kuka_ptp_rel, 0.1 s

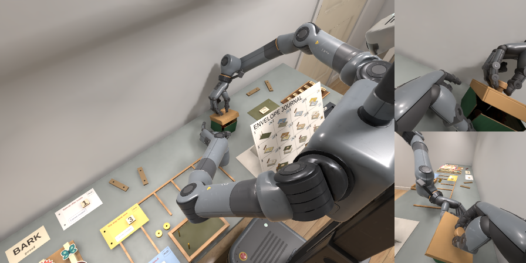R joints 81 47 -126 60 -3 60 103, 559 -147 119, -48 10 -87, 36 93 -9, 14, tips 17 29 124, 25 61 125, 6 59 124, -14 43 56. L joints 44 33 -78 89 153 33 -16, 555 -83 42, 24 -85 -47, -96 -27 0, 72, tips 17 14 121, 29 -105 124, 6 -44 75, -13 -40 67. Torso joints 759. Base. Camera 81 535 964, 44 -46 -77, -74 -67 -2

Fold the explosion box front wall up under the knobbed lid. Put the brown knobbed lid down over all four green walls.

R: PTP_REL {A1 0.07, A2 1.14, A3 0.50, A4 1.90, A5 -0.37, A6 -1.78, A7 -0.83}
R: GRIP(0.0)
R: SET_thumb({thumb_x 0.0, thumb_y -1.9, thumb_z 0.0})
R: SET_index({index_x 0.0, index_y 1.0, index_z 0.0})
R: SET_middle({middle_x 0.0, middle_y 1.9, middle_z 0.6})
L: PTP_REL {A1 0.20, A2 -0.61, A3 0.14, A4 -1.09, A5 0.03, A6 -0.32, A7 0.17}
L: GRIP(70.6)
